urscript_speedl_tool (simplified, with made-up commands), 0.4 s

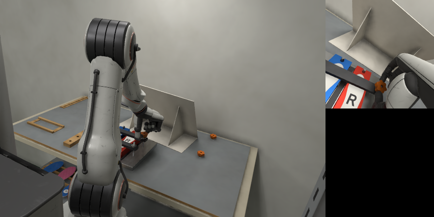R -22 596 1029, 1 100 3, 54 -3 84, 13, tips 22 42 154, 25 91 155, 9 61 92, -14 58 81, -31 59 74. Base. Camera 683, 4 39 92, 99 -11 0

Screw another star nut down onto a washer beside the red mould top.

speedl(in_tool([-0.001, -0.001, 0.000, -0.02, -0.01, 0.32]), a=5)
rq_move(255)
set_thumb([0.000, 0.000, 0.000])
set_index([0.000, 0.000, 0.000])
set_middle([0.000, 0.004, -0.006])
set_ring([-0.003, 0.005, -0.003])
set_little([0.000, 0.001, -0.003])
set_base([0.000, 0.000, 0.000])
